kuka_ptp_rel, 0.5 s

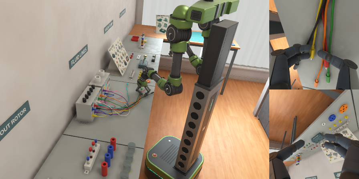R joints 16 -16 141 -30 -97 -95, 398 -339 1087, 47 6 -88, 17 97 16, 47, tips 0 -33 130, 12 32 131, -12 31 130. L joints -23 -13 103 -19 -72 -138, 365 121 856, -24 -3 -97, 92 30 -24, 16, tips 0 17 129, 12 -17 130, -12 -17 130. Torso joints 758. Base. Camera -547 1418 1895, 52 -67 -53, -76 -65 7

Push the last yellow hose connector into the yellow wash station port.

R: PTP_REL {A1 0.01, A2 -0.09, A3 0.11, A4 0.01, A5 0.02, A6 0.00}
R: GRIP(47.4)
L: PTP_REL {A1 -0.31, A2 -5.25, A3 3.43, A4 -2.53, A5 10.57, A6 5.38}
L: GRIP(16.0)
L: SET_thumb({thumb_x 0.0, thumb_y -2.8, thumb_z -0.9})
L: SET_middle({middle_x 0.0, middle_y 1.7, middle_z 0.3})
